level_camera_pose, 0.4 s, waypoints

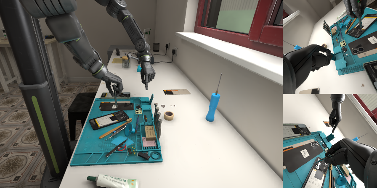R -112 323 633, 4 100 -1, 90 -3 43, 2, tips 13 31 105, 20 46 105, 5 47 106, -8 34 52, -18 34 47. L 26 338 781, -6 100 -1, -38 -1 92, 0, tips 28 -65 79, 24 -89 104, 5 -33 54, -8 -32 49, -18 -31 46. Base. Camera 1180, 1 45 89, 100 -2 0
R472581408504600499590497543002t500500500i500500500m500500500r500500500l500500500 L506584445494600499462499592000t500500500i500500500m500500500r500500500l500500500 B500500500

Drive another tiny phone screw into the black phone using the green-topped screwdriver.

R472581407504600502536497593000t501506498i500498499m500497499 L507585445494600499462499592000i500497498
